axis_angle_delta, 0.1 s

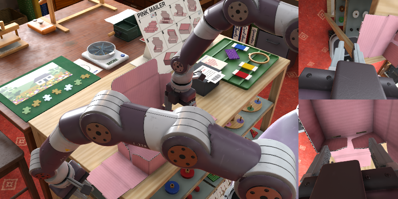R 477 -116 882, 1 0 -100, 100 -5 1, 89. L 509 298 835, -3 -42 -91, -6 -90 42, 20. Base. Camera -49 641 1689, 51 -58 -63, -75 -66 0

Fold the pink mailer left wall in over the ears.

right position: -0.2 -0.1 -1.0; rotation: 0.57 0.82 0.01 0.6; gripper: 8.9
left position: 0.0 -0.1 -0.2; rotation: -0.11 0.96 -0.26 0.1
base: 0.0 0.0 0.0
